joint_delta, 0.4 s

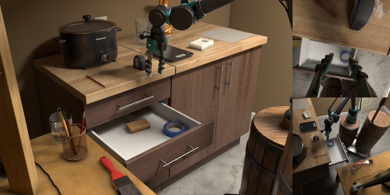R joints -80 25 117 -4 85 35, 346 610 913, 9 8 -99, 70 -71 0, 53. Camera -970 494 1441, 89 11 -45, 11 -99 -2

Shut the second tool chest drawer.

R415454602461473589500
